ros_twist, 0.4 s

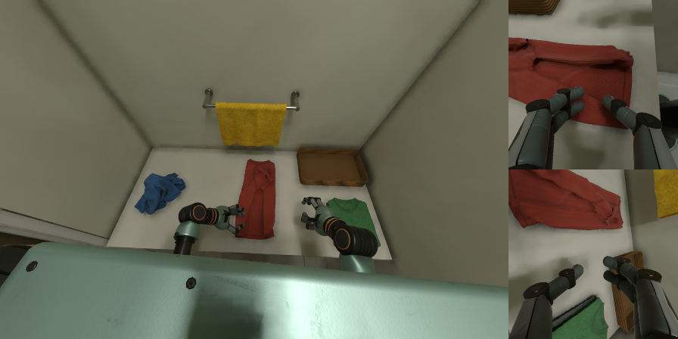R 359 -171 173, 60 25 -76, 80 -8 60, 28, tips 0 -23 145, 12 22 146, -12 22 146. L 332 79 62, 22 -61 -76, -97 -19 -12, 25, tips 0 22 146, 12 -21 146, -12 -21 146. Base. Head 5 57. Camera 120 6 790, 54 5 -84, 9 -100 0

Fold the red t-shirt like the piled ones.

right_twist: {linear: {x: 0.000, y: 0.000, z: 0.000}, angular: {x: 0.00, y: 0.00, z: 0.00}}
right_gripper: {position: 0.028}
right_thumb: {thumb_x: 0.000, thumb_y: 0.000, thumb_z: 0.000}
right_index: {index_x: 0.000, index_y: 0.000, index_z: 0.000}
right_middle: {middle_x: 0.000, middle_y: 0.000, middle_z: 0.000}
left_twist: {linear: {x: 0.085, y: 0.058, z: 0.039}, angular: {x: 0.15, y: 0.12, z: 0.12}}
left_gripper: {position: 0.025}
left_thumb: {thumb_x: 0.000, thumb_y: 0.000, thumb_z: 0.000}
left_index: {index_x: 0.000, index_y: 0.000, index_z: 0.000}
left_middle: {middle_x: 0.000, middle_y: 0.000, middle_z: 0.000}
cmd_vel: {linear: {x: 0.000, y: 0.000}, angular: {z: 0.000}}
head: {pan: 0.00, tilt: 0.00}
